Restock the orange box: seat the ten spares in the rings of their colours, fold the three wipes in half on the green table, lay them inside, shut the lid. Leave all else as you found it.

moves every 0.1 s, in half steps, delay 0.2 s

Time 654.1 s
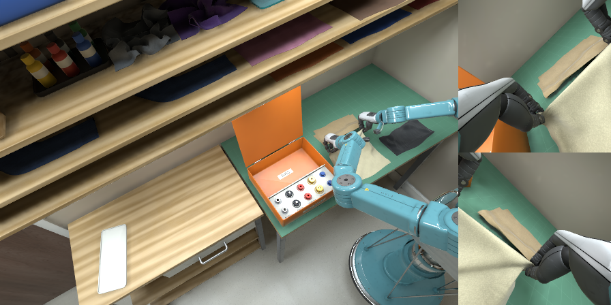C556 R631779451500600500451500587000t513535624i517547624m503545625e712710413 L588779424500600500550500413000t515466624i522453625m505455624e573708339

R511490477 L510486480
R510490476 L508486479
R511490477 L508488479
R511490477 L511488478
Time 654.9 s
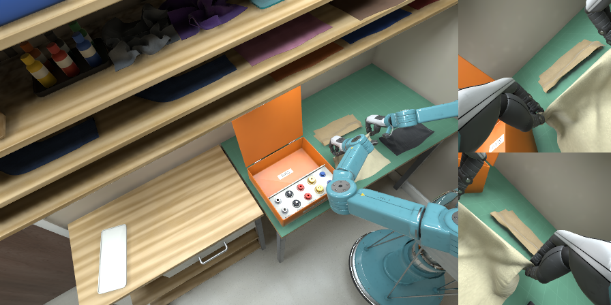C556 R636774440500600501450499587000t513535624i517547624m503545625e720709414 L592773415500600500550500413000t515466624i522453625m505455624e567707332

R512498475 L511496477
R512500475 L511500477
R512502475 L510502476e492498489
R512502475 L510502476e492498489
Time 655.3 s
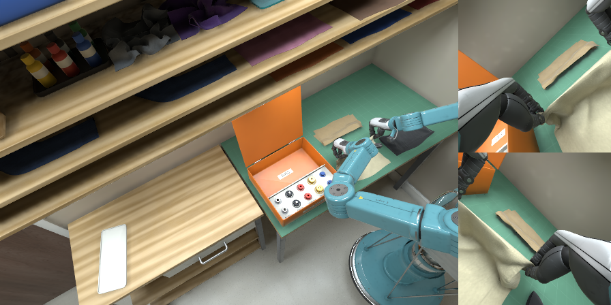C556 R638773435500600500450500587000t513535624i517547624m503545625e723710415 L594772411500600500550500413000t515466624i522453625m505455624e565707330

R512502475 L511500478e495500488
R512502475 L511502477e495504488
R512504475 L511502478e495504488
R512506475 L511504478e495504488
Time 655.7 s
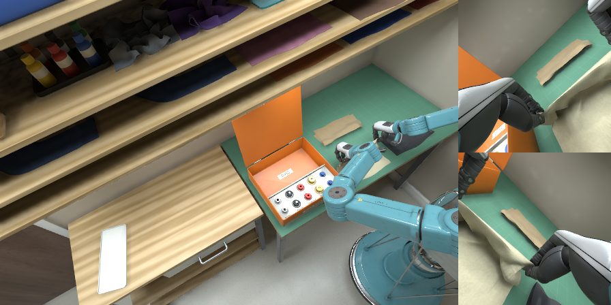C556 R641774429500600501450499587000t513535624i517547624m503545625e726711414 L596772405500600500550500413000t515466624i522453625m505455624e564707327

R511504477 L511504478e496504489
R511506477 L511508478500500500500e496506489
R511510477 L511510478e498506490
R511512477 L510510480
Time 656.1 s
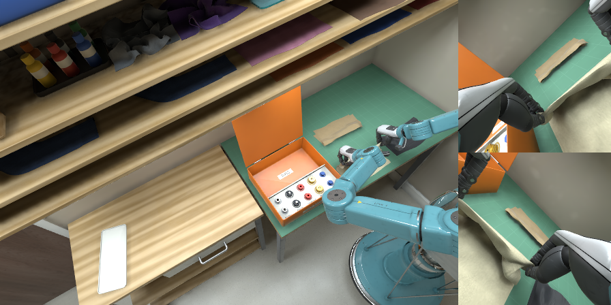C556 R643774425500600500450500587000t513535624i517547624m503545625e727712413 L598773401500600500549500413000t515466624i522453625m505455624e563708326

R511512478 L509512482
R511512481 L509514482
R509510487 L508510488
R504506491 L504506491
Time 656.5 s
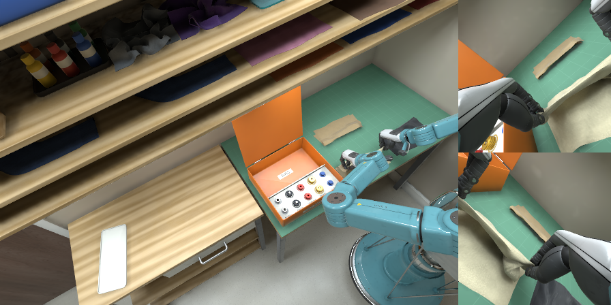C556 R646777420500600500450500587000t513535624i517547624m503545625e729714412 L601776396500600500549500413000t515466624i522453625m505455624e563710323

R503504495
L501502498
hold
hold
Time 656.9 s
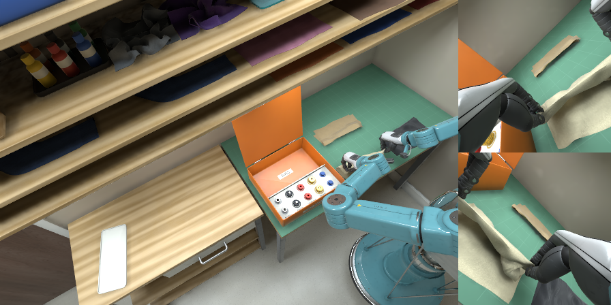C556 R647778418500600500450500587000t513535624i517547624m503545625e730715411 L601776395500600500549500413000t515466624i522453625m505455624e563711323

hold
R499496502 L499498502
R497490505 L498494504
R496484507 L497490505
R496482509 L496488505
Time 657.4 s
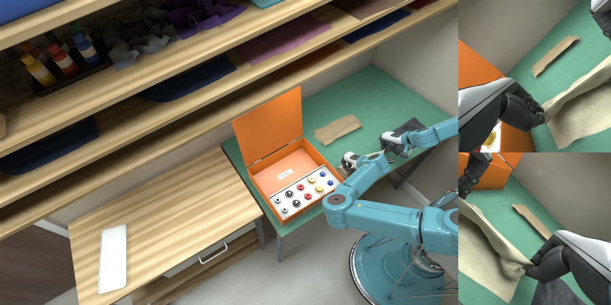C556 R646777419500600500450500587000t513535624i517547624m503545625e730715411 L601776396500600500549500413000t515466624i522453625m505455624e563711323

R495480511 L495486506
R492478512 L494486508
R491480513499502502500 L495486511
R490482515e493484510 L495488511
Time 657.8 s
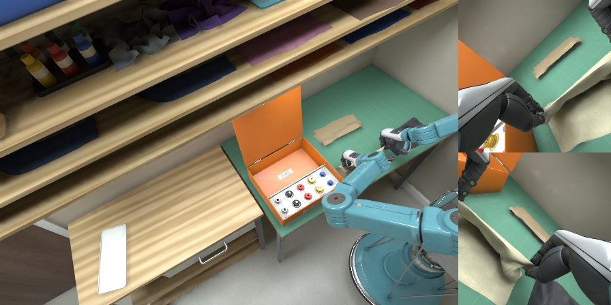C556 R645773421500600500450500587000t513535624i517547624m503545625e729713413 L601773397500600500549500413000t515466624i522453625m505455624e562709324

R491486518 L494490513
R491488518 L492492512
R489488517 L492492512
R489488519 L494492513
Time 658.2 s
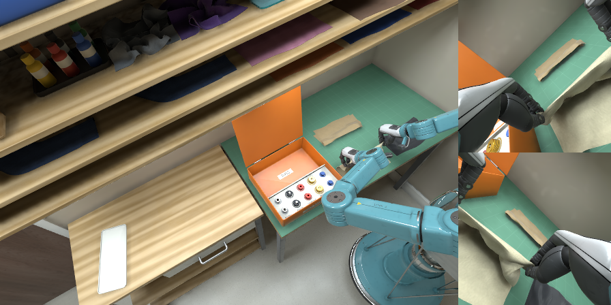C556 R643770424499600500451500587000t513535624i517547624m503545625e728710414 L599771400500600500550500413000t515466624i522453625m505455624e562708325

R490490520 L493492514
R489490522 L490494515
R488492521 L491496513
R489494519 L492496512
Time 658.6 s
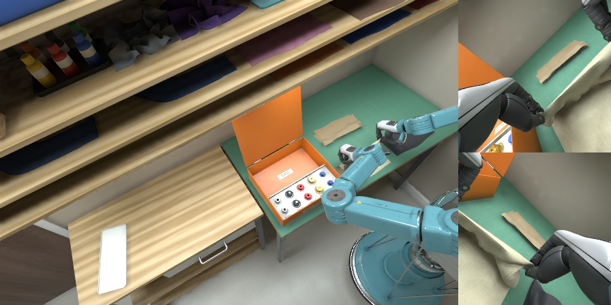C556 R641768428499600500451500587000t513535624i517547624m503545625e726709415 L598770402500600500549500413000t515466624i522453625m505455624e562707326

R492498516 L493498510
R494500513 L496498507
L498498504
hold
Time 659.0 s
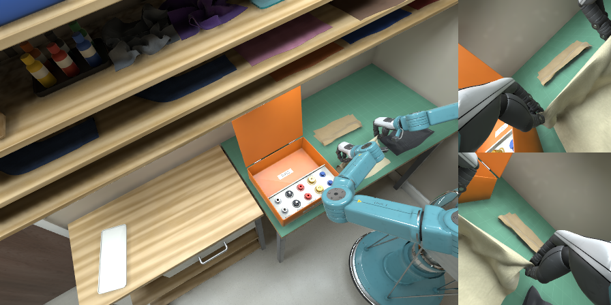C556 R639767432499600500451500587000t513535624i517547624m503545625e724708415 L596769405500600500549500413000t515466624i522453625m505455624e563707327

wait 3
R499500502 L499502502
R497498505 L498502504
R495498511 L496502507
R494498513 L494502508
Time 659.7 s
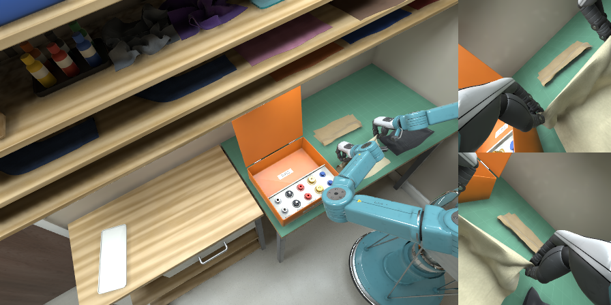C556 R639767432499600500451500587000t513535624i517547624m503545625e724708415 L596769405500600500549500413000t515466624i522453625m505455624e563707327

R493498514 L493502510e499494506
R492498516501498498500 L495502511e501494507
R492498516 L495502511e502496505
R492498516 L495502511
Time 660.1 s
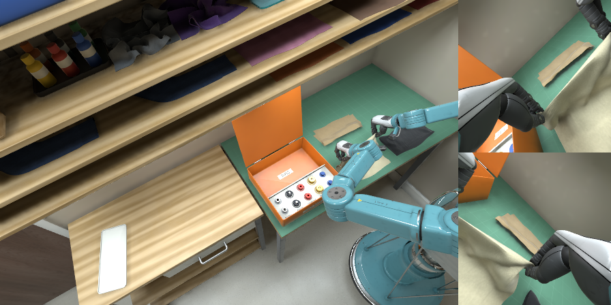C556 R637767434499600500451500587000t513535624i517547624m503545625e723708416 L595769407500600500549500413000t515466624i522453625m505455624e563706328

R495500515 L495504511
R494500513 L496502509
R495500511 L496502507
R496498507 L496500505502500501500
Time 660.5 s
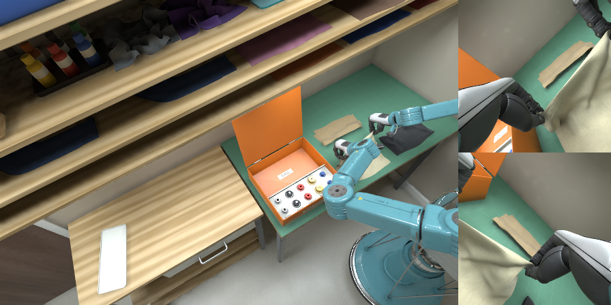C556 R636767438500600500450500587000t513535624i517547624m503545625e721707416 L594770409500600500549500413000t515466624i522453625m505455624e564706329

hold
R501500503
L500502500
hold
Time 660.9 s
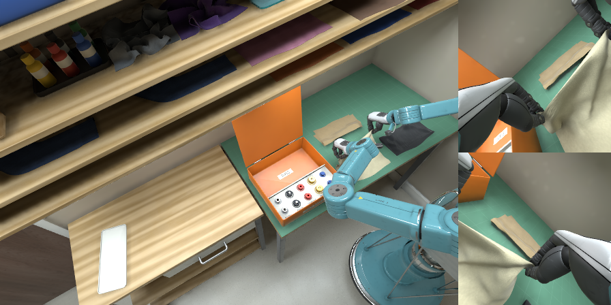C556 R635766439500600500450500587000t513535624i517547624m503545625e720707416 L594770410500600501549501413000t515466624i522453625m505455624e564706329

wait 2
R502498496498500499500 L499498497
R504496493 L500494496
R507492490 L501490494
R509492487 L504488493498500499500
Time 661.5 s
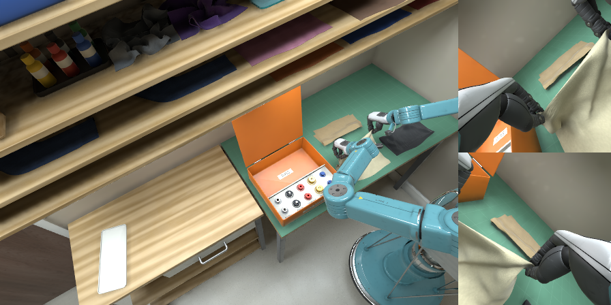C556 R635766439500600500450501587000t513535624i517547624m503545625e720707416 L594770410500600501549501413000t515466624i522453625m505455624e564706329

R510492485 L505490489
R511494483 L505492489
R511498481e510496503 L506494487
R512500479 L507496486
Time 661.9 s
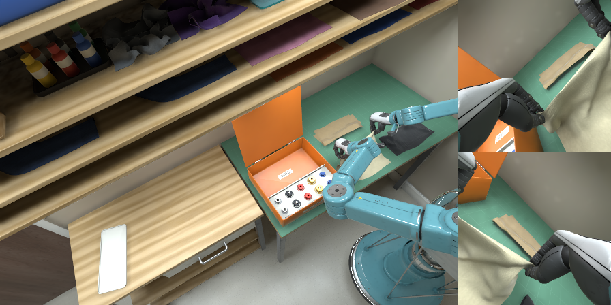C556 R637765436500600500450501587000t513535624i517547624m503545625e722707416 L594768408500600500549500413000t515466624i522453625m505455624e563705329

R511498478 L507498486
R511500478 L507500486
R510500480 L506500483
R511502481 L508500484
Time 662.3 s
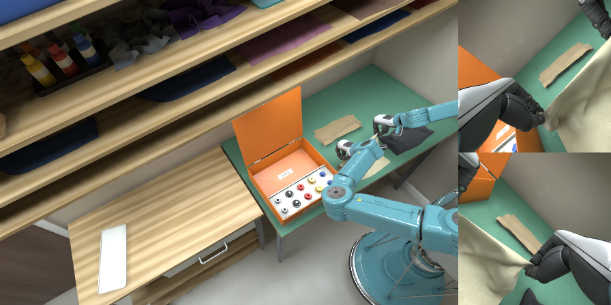C556 R639764431500600500450500587000t513535624i517547624m503545625e725707416 L596767405500600500549500413000t515466624i522453625m505455624e562706327

R512502479 L508502484
R511502478 L510504485
R510506480 L507506486
R510508480 L507508486
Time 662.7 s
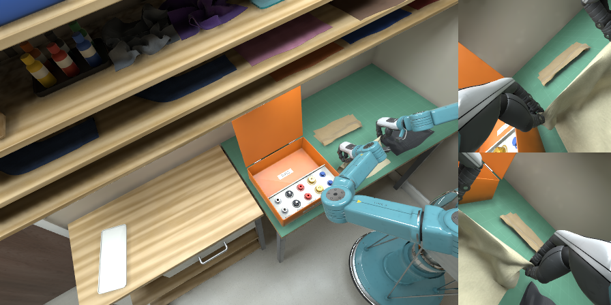C556 R642765427500600500450500587000t513535624i517547624m503545625e727708416 L598767402500600500549500413000t515466624i522453625m505455624e562706325

R510510480 L507508486e497500496
R511510483 L509510487
R511512483 L508510488
R511510483 L509510487
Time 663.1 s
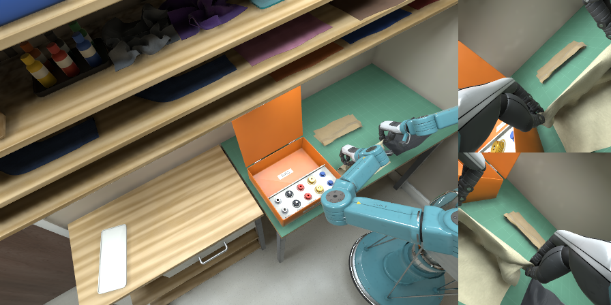C556 R644766423501600500450501587000t513535624i517547624m503545625e728709415 L599769399500600500549500413000t515466624i522453625m505455624e561707325

R509512482 L507510486
R509512482e504502497 L507512486
R509514482 L506512487
R510514485 L505512489
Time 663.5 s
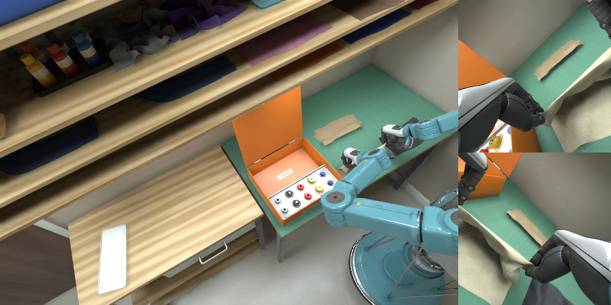C556 R646769419501600500450501587000t513535624i517547624m503545625e729711414 L601771396500600500549500413000t515466624i522453625m505455624e562709323

R510514485 L505514489
R508512488 L507512490
R504510491 L506510492
R504508493 L503506495
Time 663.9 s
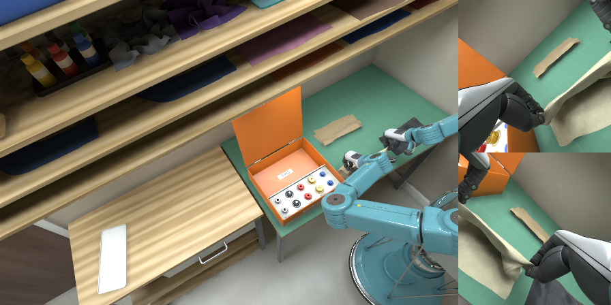C556 R648772416500600500450501587000t513535624i517547624m503545625e731712413 L602774394500600500549500413000t515466624i522453625m505455624e562710322

L501504498
hold
hold
hold
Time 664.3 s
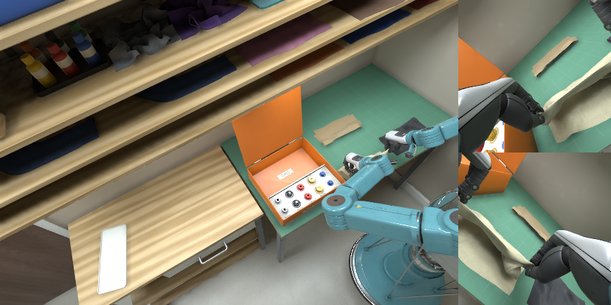C556 R648773415501600499450501587000t513535624i517547624m503545625e731713412 L603775393500600500549500413000t515466624i522453625m505455624e562711322

hold
R500500500502502501500 L500500500504502502500
R499502502502504501500 L500500500507502504500
R499502502504508502500 L498502499511502505500
R498500504505510503500 L500502500516504508500
R498500504507510504500 L500502500520506510500
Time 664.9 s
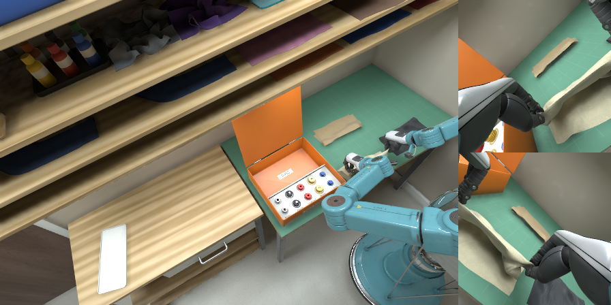C556 R648773415500600500452500588000t513535624i517547624m503545625e730714412 L603775393498600503548504413000t515466624i522453625m505455624e562712321

R497502505507510504500 L500502500520506510500
R498502504507512504500 L500502500520506510500e499508488
R498502504507512504500 L499502502520506510500
R498502504507514504500 L497504501518506509500
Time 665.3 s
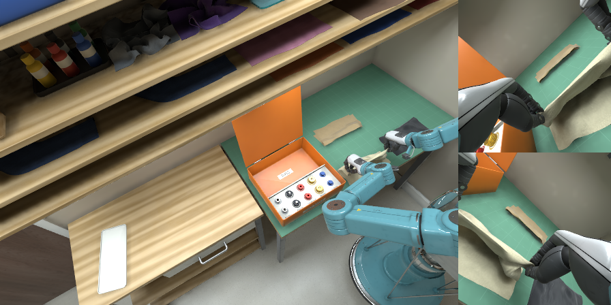C556 R648773416498600505459494591000t514535624i517547624m503545625e729716410 L603775394492598517544518412000t515466624i522453625m505455624e562714318

R497504505508516502500 L498504499514504507500
R496504505508518502500 L498504499511504505500
R496504503508520502500e475510492 L499504502511506505500
R496504503508520502500 L499504502511506505500
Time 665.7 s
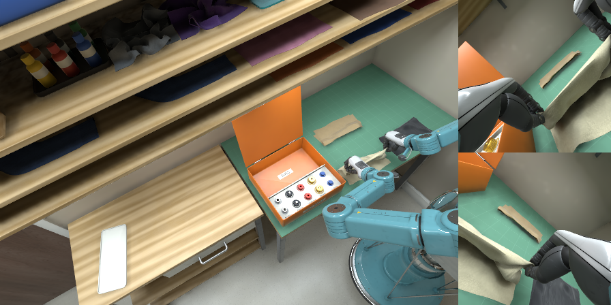C556 R647774417497599511469488595000t514535624i517547624m503545625e726719408 L602776394487595529540531414000t515466624i522453625m505455624e563716315

R496502505508518502500 L497504501511506505500
R496504503508518502500 L497504501510506503500
R496504503508518502500i502489495 L500504500510506503500
R497504501508518502500 L500504500509506504500
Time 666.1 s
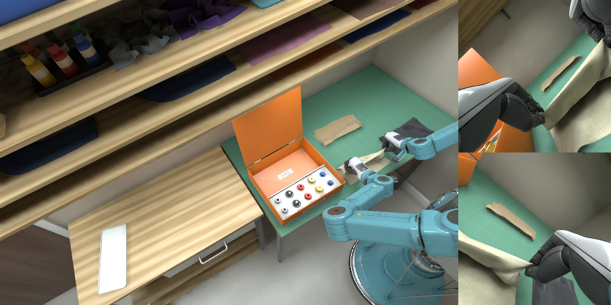C556 R646775418497598517483483597000t514535624i517547624m503545625e721721406 L602776395485592536535539415000t515466624i522453625m505455624e563717313

R496504503508516502500 L500504500509504504500
R497504501506512501500 L500502500507504504500
R499502502504508500500 L500502500
L500500500503502499500
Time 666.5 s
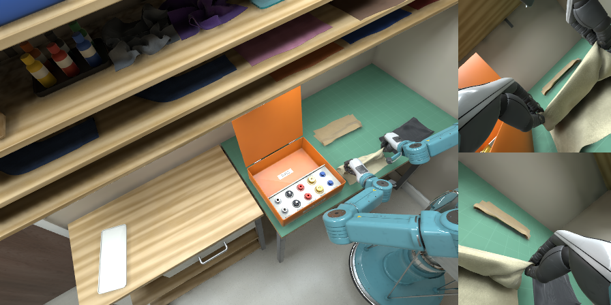C556 R646775419499597523495477597000t515536624i519548625m504545624e717724404 L602777395484589543530546416000t515466624i522453625m505455624e563718312

L500500500
hold
hold
hold
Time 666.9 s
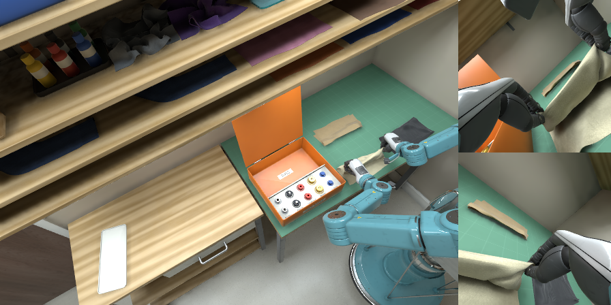C556 R646776419499597524498476597000t515536624i519548625m504545624e716724403 L602777395485588545529547417000t515466624i522453625m505455624e563718311

R496496505 L498496504497498501500
R493492510497500501500 L496492509
R492488516 L492486516496498498500e495484515
R490486520496500500500i501488495 L490482520495498497500
R488484525 L489480523492498498500
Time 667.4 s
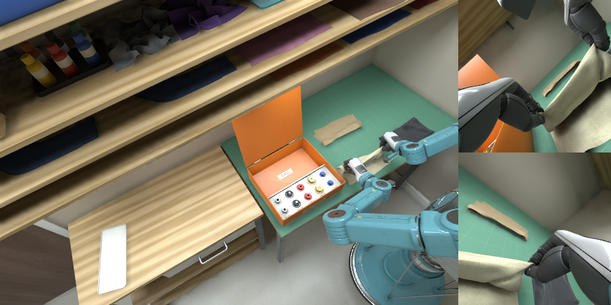C556 R645775420499597523498477597000t515536624i519548625m504545624e716724404 L601776396484589543530546416000t515466624i522453625m505455624e563717312

R485484526496500500500 L488482525490498497500
R484488528496500500500 L487486527490498497500
R483492530496500500500e489484513 L487490527492498498500
R483496530496500500500 L484496528492500498500
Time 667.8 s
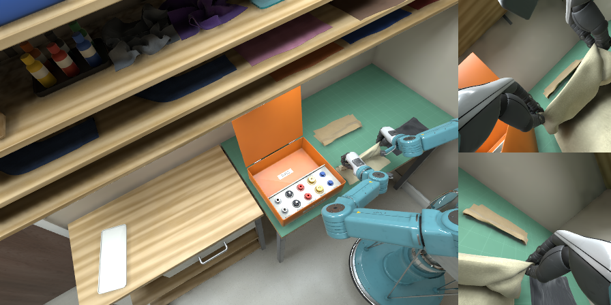C556 R642771426499598520498480598000t516536624i523546624m504544624e714721406 L598772402486592537532539414000t515466624i522453625m505455624e561713317

R483498530496500500500 L483500530493500496500
R482500531496500500500 L485500531495498497500
R484502532494500499500 L486502529495498497500e503488521
R484504532493500501500 L484502528495498497500e503486521
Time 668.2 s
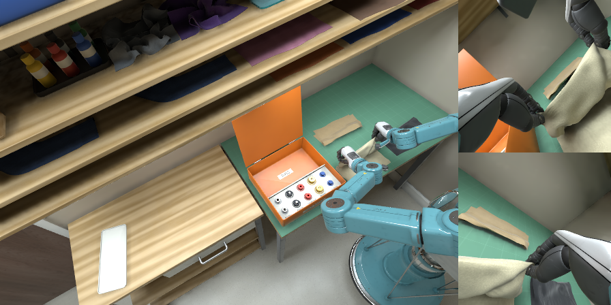C556 R638771433500599517498483599000t516536624i523546624m504544624e711718407 L595772408487594532534534412000t515466624i522453625m505455624e561711320

R484502532 L483502530495498497500
R483504530496498500500 L486504529495500497500
R484506528 L485506526495500497500
R486510529497498501500 L486508524
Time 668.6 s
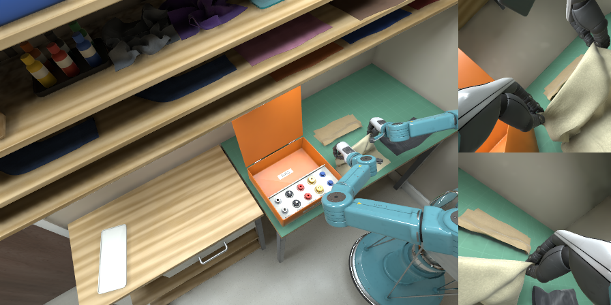C556 R635771438499599513498487599000t516536624i523546624m504544624e709717408 L592772413488595528535531412000t515466624i522453625m505455624e562709324

R487512527497498501500 L488512525498500499500
R487516527497498501500 L488514525497500501500
R488520525498498499500 L489516523
R489520523498498499500 L489516522498500499500
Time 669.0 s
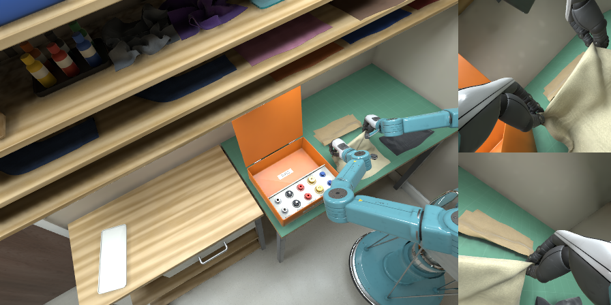C556 R632774445499599510496490599000t516536624i523546624m504544624e705716407 L589775419489596525535528411000t515466624i522453625m505455624e564709328

R490518520497496501500 L489518517
R492516516 L493514514498500499500
R495512511 L496510509
R497506505 L497504505
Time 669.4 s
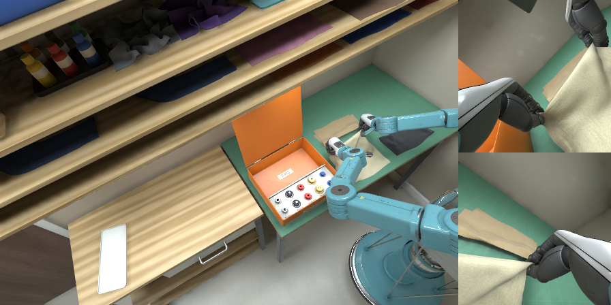C556 R630778449499600508494491599000t516536624i523546624m504544624e702715406 L587778423490596524536526410000t515466624i522453625m505455624e567710330

R499502502 L499502502
hold
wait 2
R502498496 L502498496
R505494494503500499500 L504496493502500501500
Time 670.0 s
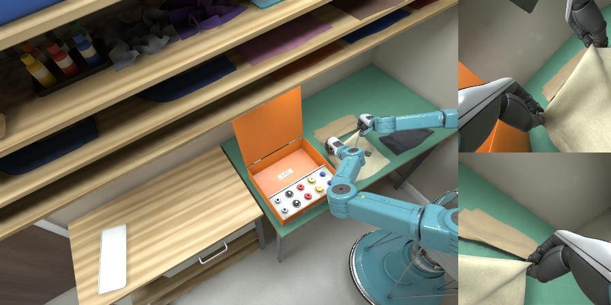C556 R629779450499600509494491599000t516536624i523546624m504544624e701716406 L587779423490597524536526410000t515466624i522453625m505455624e567710331

R508490488504502500500 L505492489504500500500e492496494
R508490484504502500500e512498508 L506490487504500500500
R509490482504502500500e513498506 L508490484504500502500
R510488480504502500500 L509492482505500503500
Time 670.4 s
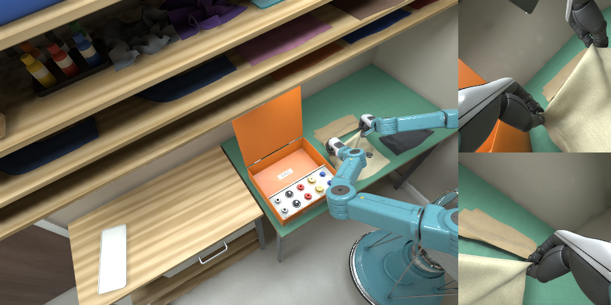C556 R630778448499599511495489599000t516536624i523546624m504544624e703716406 L588778422490596526536528411000t515466624i522453625m505455624e567709330

R511492477506502501500 L510494480506500501500
R511496477507500499500 L510496480506500501500
R511500478507500499500 L510498480505500503500
R512502479504502500500 L511500481507500504500
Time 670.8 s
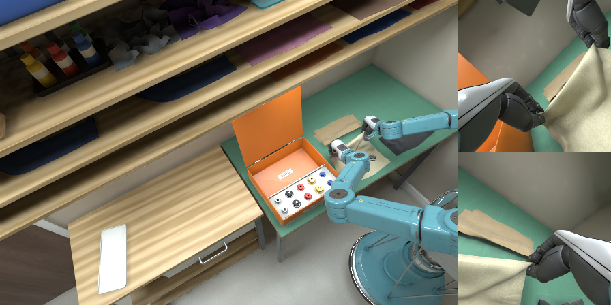C556 R632776444499599515496485599000t516536624i523546624m504544624e706716407 L589776418489595530535532412000t515466624i522453625m505455624e565710327

R513502478504502500500 L511502478507500504500
R512502475504502500500 L511500478508500502500
R510504476506502501500 L511502478506500501500
R511506477507502499500 L511502481505500503500
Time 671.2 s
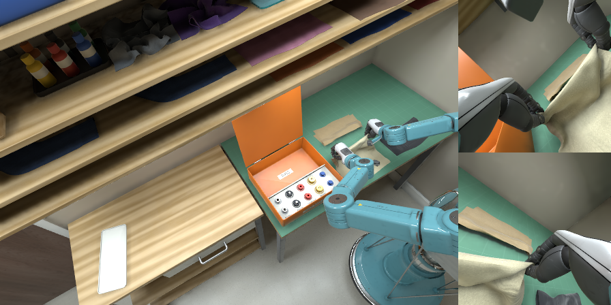C556 R635776439499598519497481598000t516536624i523546624m504544624e709719406 L592776413486593535534537414000t515466624i522453625m505455624e564713322

R511506478 L510504480505500503500
R512508479 L510504480
R512512479e507504499 L509506482502502501500e497502492
R512514479502500501500 L509510482502502501500e499502493
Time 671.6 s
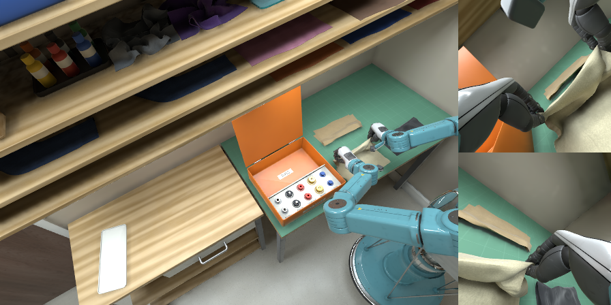C556 R637777434500597523497477597000t516536624i523546624m504544624e710721405 L594777409485591538534541415000t515466624i522453625m505455624e564715319

R510512480 L508512484504502502500e502506492
R510514480 L511512483
R510512480501500498500 L511510483
R511512478 L509510482502500501500
